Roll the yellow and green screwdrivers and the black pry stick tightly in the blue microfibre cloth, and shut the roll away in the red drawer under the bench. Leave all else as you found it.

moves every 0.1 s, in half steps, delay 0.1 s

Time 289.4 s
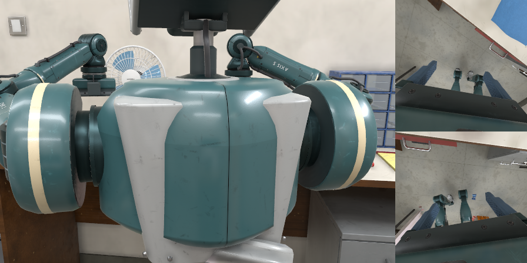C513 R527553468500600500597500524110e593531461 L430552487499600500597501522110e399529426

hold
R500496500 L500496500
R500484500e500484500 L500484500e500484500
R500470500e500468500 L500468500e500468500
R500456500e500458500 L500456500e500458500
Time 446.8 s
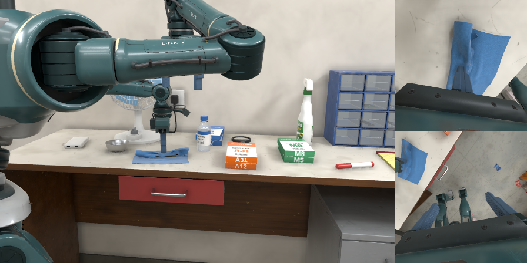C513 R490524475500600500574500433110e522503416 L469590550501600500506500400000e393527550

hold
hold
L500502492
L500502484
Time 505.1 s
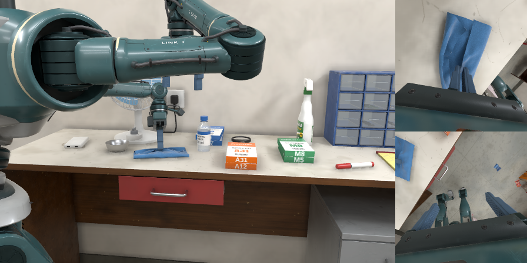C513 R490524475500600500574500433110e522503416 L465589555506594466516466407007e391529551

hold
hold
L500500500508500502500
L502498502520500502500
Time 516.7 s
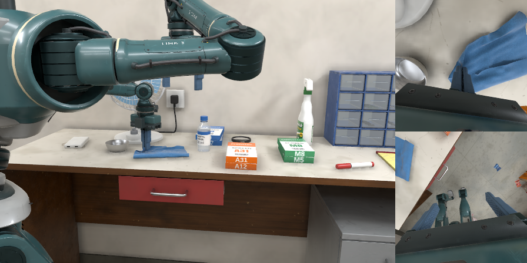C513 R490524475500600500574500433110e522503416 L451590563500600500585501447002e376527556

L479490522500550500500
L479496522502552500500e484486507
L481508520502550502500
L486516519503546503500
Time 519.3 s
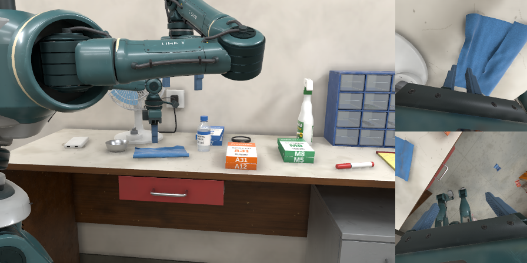C513 R490524475500600500574500433110e522503416 L458586572499600503520503402022e386523554

hold
hold
hold
L501514504496500499497
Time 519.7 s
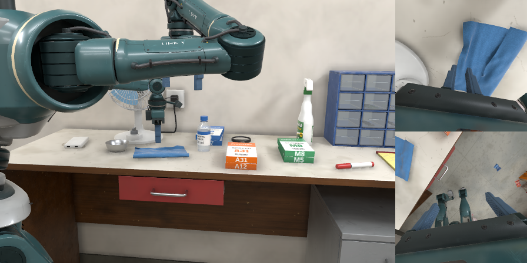C513 R490524475500600500574500433110e521503416 L461586573499600504517504402022e388523553

L503526507494500499500
L503530507494500499500
L503526507496500499500
L501520504
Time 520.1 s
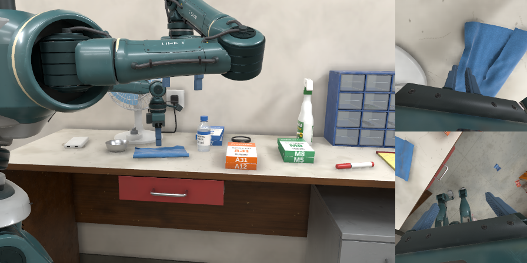C513 R490524476500600500574500433110e522503416 L461590574500600500517500401019e389525552

L500516502
L500510500e504498499
hold
hold
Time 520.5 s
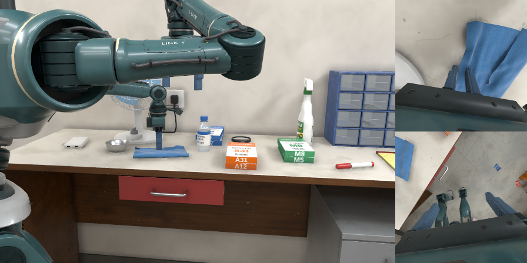C513 R490524475500600500574500433110e522503416 L461594575500600500517500401019e391526552

L500502500498500500495
hold
L500502500500500500500
L500502500502500500496
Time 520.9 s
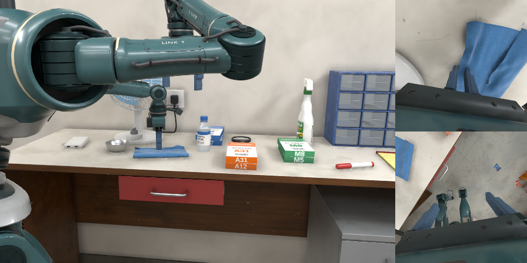C513 R490524475500600500574500433110e522503416 L461594575500600499517499401014e391526552

hold
L500502500500500500497
hold
L500502500500500500497
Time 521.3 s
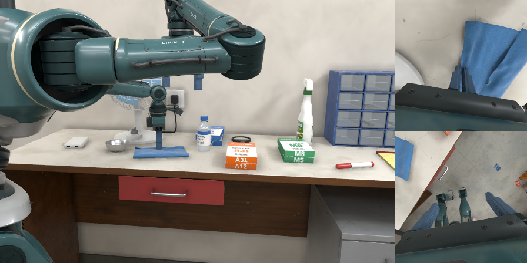C513 R490524475500600500574500433110e522503416 L461594575500600499517499401006e391526552

hold
hold
hold
hold
L500484498502500500505
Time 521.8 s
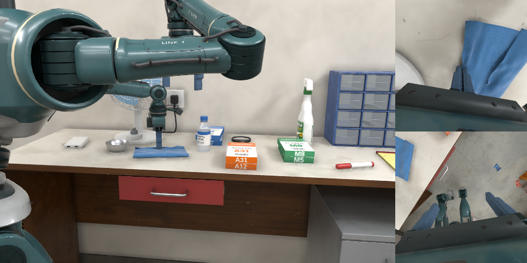C513 R490524475500600500574500433110e522503416 L461594575500600499517499401002e391526552

L501466496506500501500
L502454492508500502500
L501452486508500502500
L502454482506500501500
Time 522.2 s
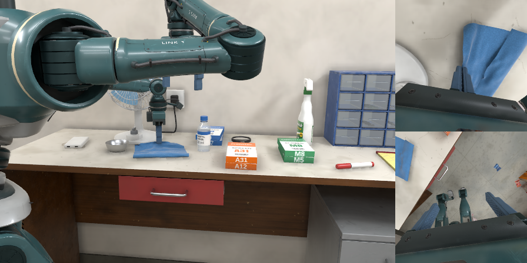C513 R490524475500600500574500433110e522503416 L462586574500600504517504402002e389523553

L505458477506500501500
L506462471508500502500
L505464466508500502500
L504470464506500501500e503480503
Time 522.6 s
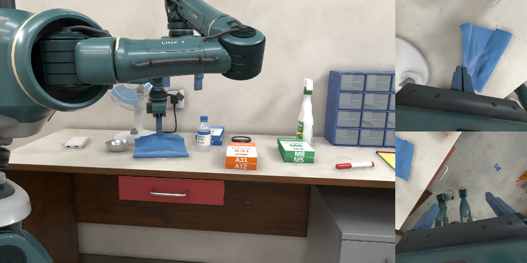C513 R490524475500600500574500433110e522503416 L463577568499600509517510402002e388519554

L507476461506500501500
L507480457506500501500
L507486457508500502500
L507492457508500502500
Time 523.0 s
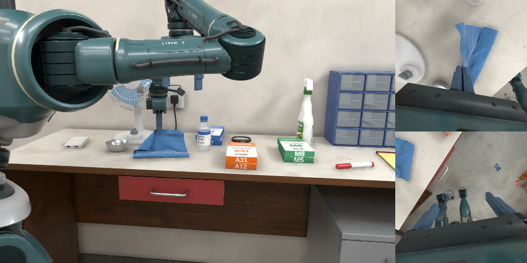C513 R490524475500600500574500433110e522503416 L464572559498599514517514402002e389516554

L507496457508500502500
L506500462508500502500
L505502468508500502500
L504502482
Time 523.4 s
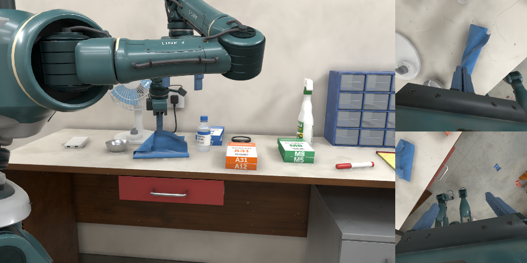C513 R490524475500600500574500433110e522503416 L465572551497598520517520403002e392516553

L501500494502500500500
L500500500
hold
hold
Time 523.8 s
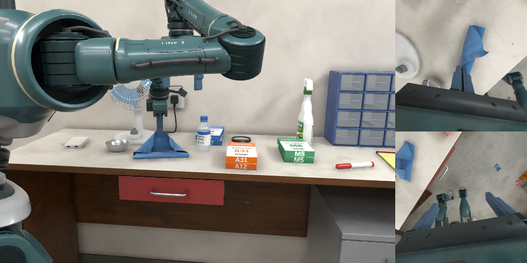C513 R490524475500600500574500433110e522503416 L466572549496597522517522404002e394516552

hold
hold
hold
hold
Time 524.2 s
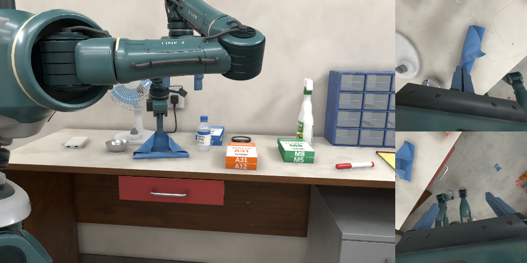C513 R490524475500600500574500433110e522503416 L466572549496597522517522404002e394516552

hold
hold
hold
hold
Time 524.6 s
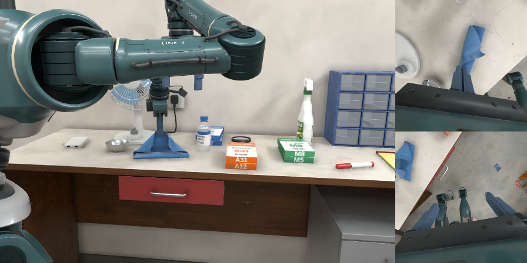C513 R490524475500600500574500433110e522503416 L466572549496597522517522404002e394516552

hold
hold
hold
hold
hold
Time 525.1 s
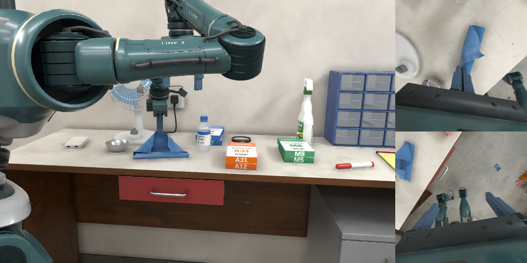C513 R490524475500600500574500433110e522503416 L466572549496597522517522404002e394516552

hold
L496500520496500499500
L493500539492500498500
L491506551490500498500
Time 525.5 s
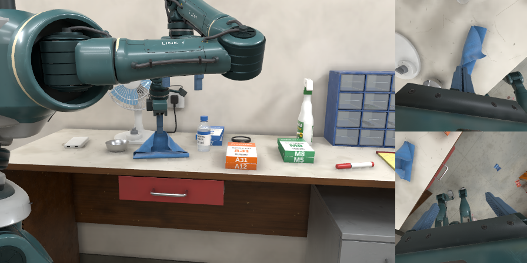C513 R490524475500600500574500433110e522503416 L465572552497598520517520404002e393516553

L493512552492500498500
L493518552492500498500
L491524549492500498500
L492532545492500498500
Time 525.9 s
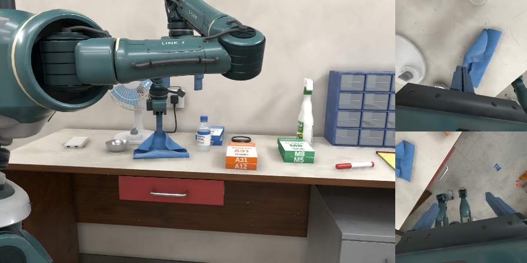C513 R490524475500600500574500433110e522503416 L463575563498599513517513402002e389517554

L493538539492500498500
L495540532494500499500e500512498
L494542525494500499500
L498540520494500499500
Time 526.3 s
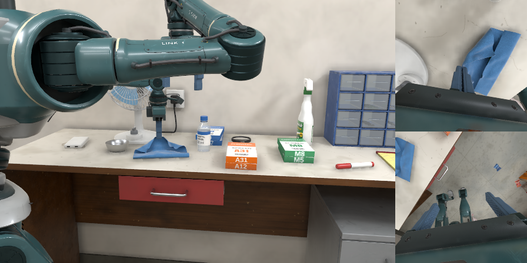C513 R490524475500600500574500433110e522503416 L462583571499600508517508402002e389521554

L497538512
L498536508498500500500
L498530508496500499520
L499518504
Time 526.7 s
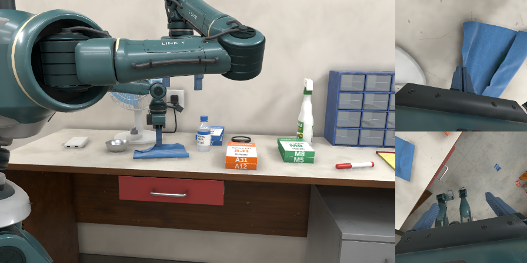C513 R490524475500600500574500433110e522503416 L462590573499600505517505402002e389524553

L500506502
hold
L500498500
L500486500
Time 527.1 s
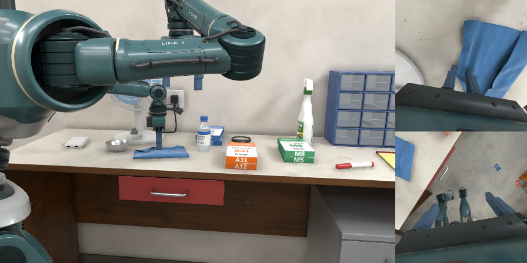C513 R490524475500600500574500433110e522503416 L461593574500600503517503401022e390526552

L500472498
L497464493
L491468486
L485472474498500500500
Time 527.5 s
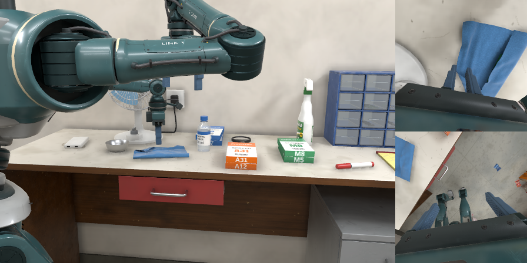C513 R490524475500600500574500433110e522503416 L461587573500600503517503402022e389524553

L479478467496500499500
L479484467494500499500e473488512
L483490474e482490508
L491494486
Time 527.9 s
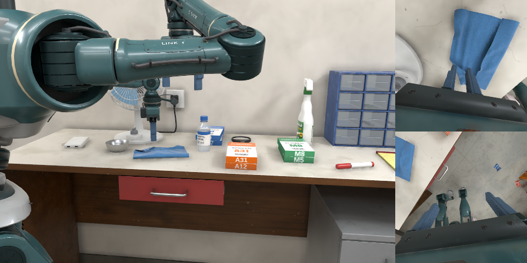C513 R490524475500600500574500433110e522503416 L457582566500600501517501401022e382522556

hold
hold
L500500500
L500500500500498502500
L498504500500486502500
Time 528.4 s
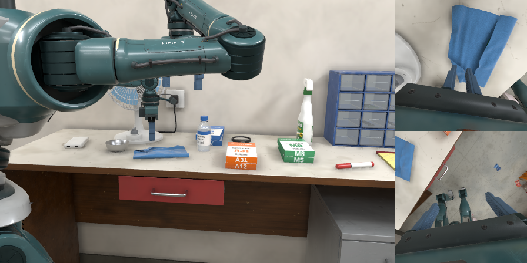C513 R490524475500600500574500433110e522503416 L456582565500600500517500401022e381521556

L495508497500468500500
L493512496500450500500
L490514498500438500500
L488516497500432500500
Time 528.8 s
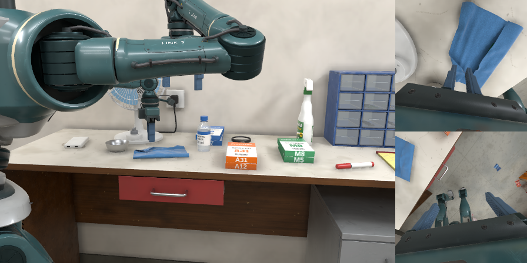C513 R490524475500600500574500433110e522503416 L455584565500600500539500408022e380522556

L489516495500432500500
L491514496500434500500
L491514496500442500500e487504501
L492516498500458500500
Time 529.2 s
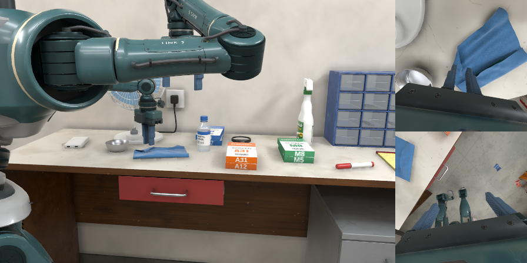C513 R490524475500600500574500433110e522503416 L453586564500600500574500433022e378525556

L496518499500474500500
L498522498498486500500
L500522500
L500514500500500500500
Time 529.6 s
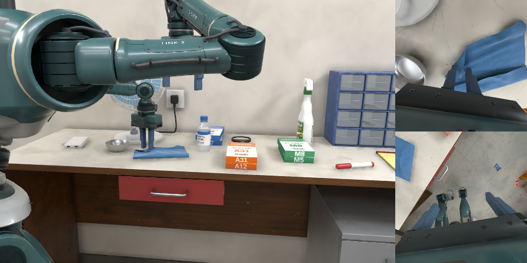C513 R490524475500600500574500433110e522503416 L452590564500600500590500457022e377527556

hold
hold
L500500500500500500497
L500500500500500500495
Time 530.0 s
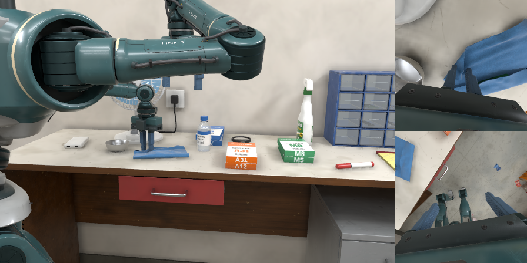C513 R490524475500600500574500433110e522503416 L452593563500600500591500457022e377528556

hold
L500498500500500500495
hold
L500500502500500500497
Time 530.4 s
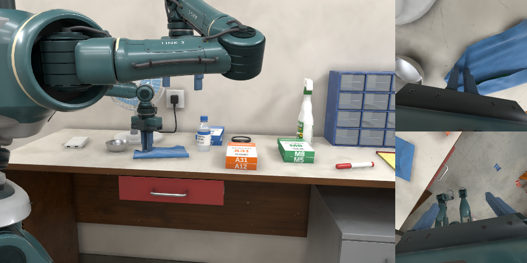C513 R490524475500600500574500433110e522503416 L452593563500600500590500457012e377528556

hold
L500500500500500500497
hold
L500500500500500500497
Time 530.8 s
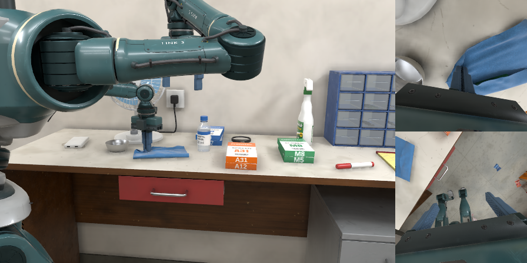C513 R490524475500600500574500433110e522503416 L452593564500600500591500457002e377528556

hold
hold
L500500500500500500505
hold
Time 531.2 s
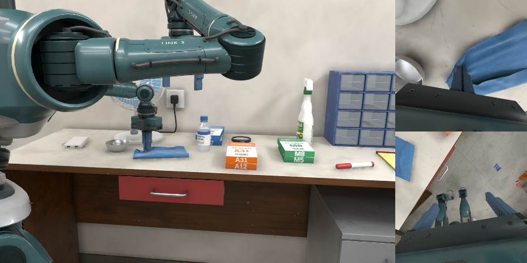C513 R490524475500600500574500433110e522503416 L452593564500600500591500457002e377528556

hold
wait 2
L495488505500514500500
L490478510500528500500
L486480515500540500500
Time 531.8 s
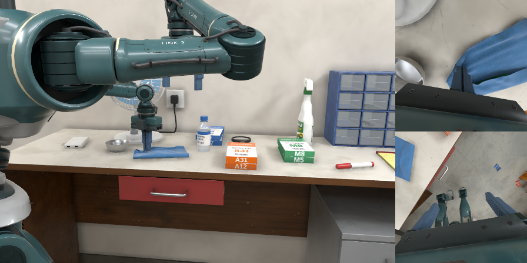C513 R490524475500600500574500433110e522503416 L451592564500600500589500454002e377527556

L484490517500548500500
L484496519500552500500
L486502517502552500500
L486510515504552501500
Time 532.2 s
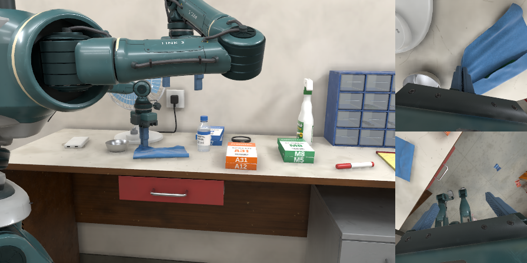C513 R490524475500600500574500433110e522503416 L448589568500600500568500427002e374525557

L488518516503550503500e498496502
L491518512503542503500
L494512509504532501520
L495508505502518500500
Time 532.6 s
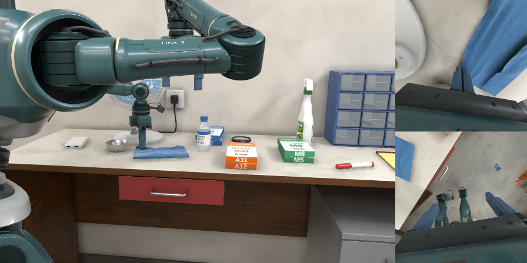C513 R490524475500600500574500433110e522503416 L446592571499600502538503407002e373525557

hold
hold
L500498498500500500500
L500486498500502500500
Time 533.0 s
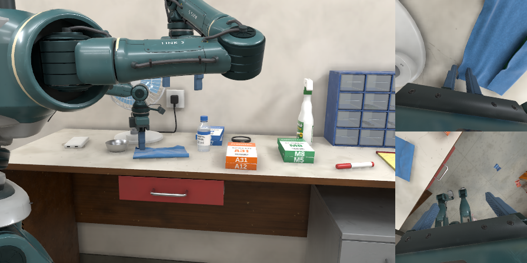C513 R490524475500600500574500433110e522503416 L445593571499600503530503405022e372525557

L504472499500504500500
L516470500500508500500
L530478503498510500500
L543490507498510500500
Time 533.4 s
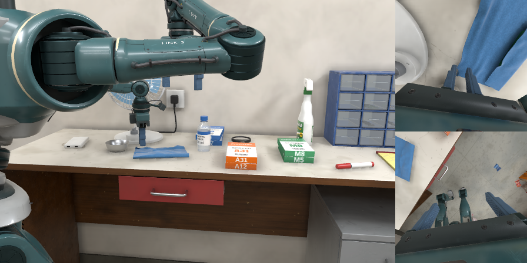C513 R490524475500600500574500433110e522503416 L446589571499600503528504404022e373523558

L551498511498512500500
L547500510498512500500
L537500508500508500500
L521502505500504500500
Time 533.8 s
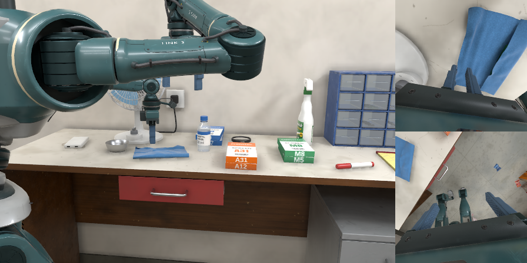C513 R490524475500600500574500433110e522503416 L456587573499600501519502402022e384523555

hold
L500500500
hold
L500502500500500498497
